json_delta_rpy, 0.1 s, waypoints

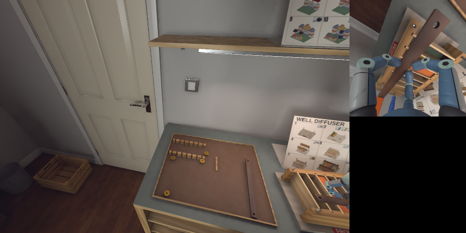R 405 -316 1025, 1 -7 -100, 100 7 1, 23, tips 0 -24 133, 13 11 129, -13 11 130. Base. Camera 55 229 1574, 78 18 -60, 22 -98 0

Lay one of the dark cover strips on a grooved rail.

{"arm": {"position": {"x": -2.2, "y": -18.1, "z": -9.5}, "rotation": {"roll": -0.4, "pitch": 0.0, "yaw": 0.3}, "grip": 0.06, "thumb": {"thumb_x": 0.0, "thumb_y": 8.8, "thumb_z": -4.3}, "index": {"index_x": -3.0, "index_y": -6.0, "index_z": -3.3}, "middle": {"middle_x": 3.2, "middle_y": -6.1, "middle_z": -3.7}}, "base": {"forward": -0.1, "left": -0.1, "turn_left": 0.0}}
